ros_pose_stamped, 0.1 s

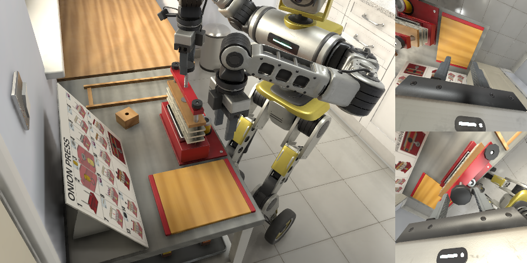R 408 -126 292, 0 0 -100, -86 -51 0, 57. L 509 125 272, -1 0 -100, 34 94 0, 48. Base. Camera 990 495 801, -54 -51 -67, -73 68 6
right_pose: {position: {x: 0.4080, y: -0.1261, z: 0.2915}, orientation: {x: -0.868, y: 0.496, z: 0.001, w: 0.000}}
right_gripper: {position: 0.0575}
left_pose: {position: {x: 0.5090, y: 0.1248, z: 0.2717}, orientation: {x: -0.173, y: -0.985, z: -0.001, w: 0.003}}
left_gripper: {position: 0.0479}
base: {forward: 0.0000, left: 0.0000, turn_left: 0.000}

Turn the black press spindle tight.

right_pose: {position: {x: 0.4084, y: -0.1261, z: 0.2911}, orientation: {x: -0.961, y: 0.276, z: 0.001, w: 0.001}}
left_pose: {position: {x: 0.5090, y: 0.1249, z: 0.2715}, orientation: {x: -0.173, y: -0.985, z: -0.001, w: 0.003}}
base: {forward: 0.0000, left: 0.0000, turn_left: 0.001}
